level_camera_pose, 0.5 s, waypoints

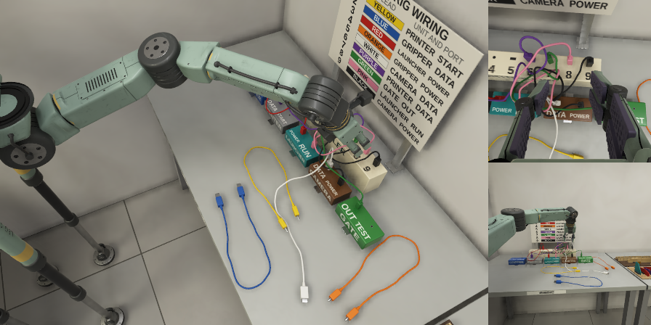R 264 701 561, 49 83 27, 49 -1 -87, 55. Base. Camera 896, 0 82 57, 100 0 0
R566675390549583527549499413055 B500500500

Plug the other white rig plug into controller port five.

R544671359506600506579499438062
